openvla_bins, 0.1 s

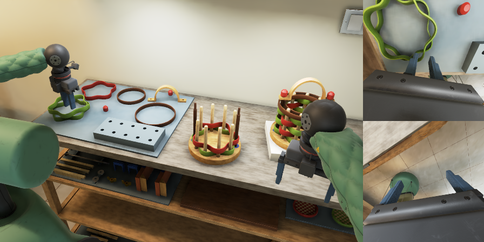R 307 169 771, 1 83 56, 85 29 -45, 110. L -454 -67 1232, 1 82 57, 84 30 -45, 28. Camera 718, -1 -82 -57

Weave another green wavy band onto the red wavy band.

128 128 128 128 128 128 255 128 128 128 128 128 128 65
